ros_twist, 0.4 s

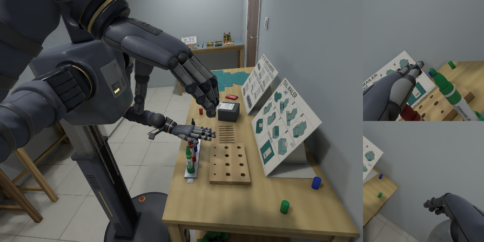R 409 -381 519, 0 0 -100, 100 0 0, 96, tips 15 -12 123, 21 106 124, 4 106 125, -13 107 122, -28 104 102. L 390 10 102, 53 -19 -83, -78 28 -56, 29, tips 56 -104 74, 27 -144 97, 5 -153 102, -17 -145 98, -40 -123 85. Base. Camera 475 -653 657, -17 84 -52, 98 12 -13

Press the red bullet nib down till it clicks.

right_twist: {linear: {x: 0.000, y: 0.000, z: 0.000}, angular: {x: 0.00, y: 0.00, z: 0.00}}
right_gripper: {position: 0.096}
right_thumb: {thumb_x: 0.000, thumb_y: 0.000, thumb_z: 0.000}
right_index: {index_x: 0.000, index_y: 0.000, index_z: 0.000}
right_middle: {middle_x: 0.000, middle_y: 0.000, middle_z: 0.000}
right_ring: {ring_x: 0.000, ring_y: 0.000, ring_z: 0.000}
right_little: {little_x: 0.000, little_y: 0.000, little_z: 0.000}
left_twist: {linear: {x: -0.001, y: 0.001, z: -0.041}, angular: {x: 0.00, y: 0.00, z: 0.00}}
left_gripper: {position: 0.029}
left_thumb: {thumb_x: 0.000, thumb_y: 0.000, thumb_z: 0.000}
left_index: {index_x: 0.000, index_y: 0.000, index_z: 0.000}
left_middle: {middle_x: 0.000, middle_y: 0.000, middle_z: 0.000}
left_ring: {ring_x: 0.000, ring_y: 0.000, ring_z: 0.000}
left_little: {little_x: 0.000, little_y: 0.000, little_z: 0.000}
cmd_vel: {linear: {x: 0.000, y: 0.000}, angular: {z: 0.000}}
